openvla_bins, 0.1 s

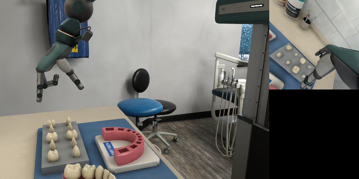R -211 7 693, 18 91 38, -92 29 -27, 71, tips 15 -12 123, 16 105 124, 6 43 75. Base. Camera 1248, 1 -97 -24

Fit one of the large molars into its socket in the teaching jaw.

124 135 127 128 128 128 159 128 137 129 128 119 128 128 128 128 128 128 128
